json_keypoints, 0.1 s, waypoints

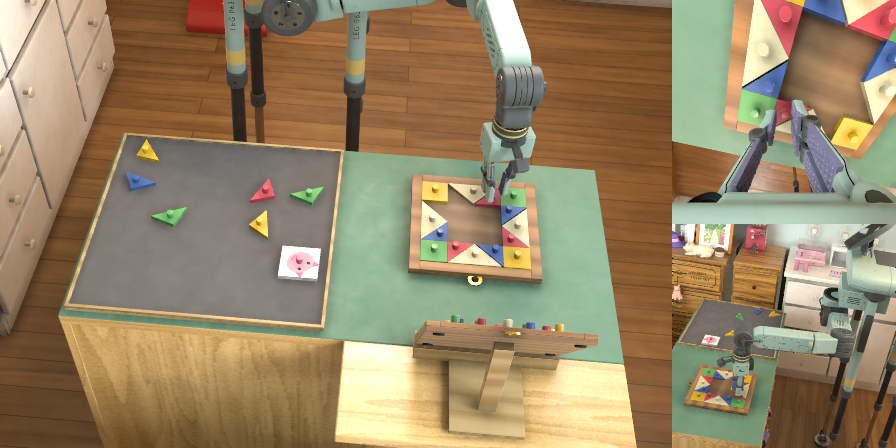R 566 439 794, 0 0 -100, 28 -96 0, 19. Base. Camera 1782 208 2022, -66 -4 -75, -9 100 3
{"arm": {"points": [565.6, 439.0, 913.7, 560.4, 457.5, 793.7, 571.3, 420.2, 793.7]}, "base": [0.0, 0.0, 0.000]}

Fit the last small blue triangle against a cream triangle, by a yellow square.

{"arm": {"points": [566.8, 417.0, 931.2, 560.6, 438.0, 811.2, 572.9, 396.0, 811.2]}, "base": [-0.1, 0.2, 0.000]}
